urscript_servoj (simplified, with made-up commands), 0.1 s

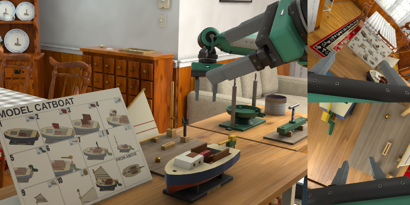R joints 45 71 -39 91 -89 94 -80, 546 -506 201, 0 26 -97, 100 7 1, 48. L joints 15 63 22 144 72 -75 -127, 466 317 450, 83 -36 -43, -17 -89 42, 110. Torso joints 731. Camera 450 995 527, 18 -96 -23, -98 -19 2
right: servoj([0.7826, 1.2368, -0.6821, 1.5917, -1.5507, 1.6407, -1.3875])
right: rq_move(143)
left: servoj([0.2551, 1.0919, 0.3755, 2.5141, 1.2651, -1.3164, -2.2113])
left: rq_move(0)
set_torso([0.731])

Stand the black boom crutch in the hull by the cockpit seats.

right: servoj([0.7930, 1.2229, -0.6729, 1.5004, -1.5581, 1.6178, -1.3069])
